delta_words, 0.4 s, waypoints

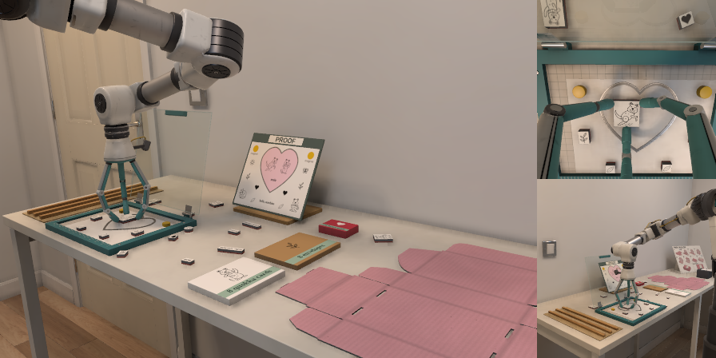R -382 370 1207, 0 100 0, 31 0 -95, 47, tips 0 -29 199, 26 15 200, -26 15 199. Base. Camera 394, -1 23 97, 100 4 0

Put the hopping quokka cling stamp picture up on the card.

R left 1 down 1 open 1t500499500i501501500m499500500 B500500500
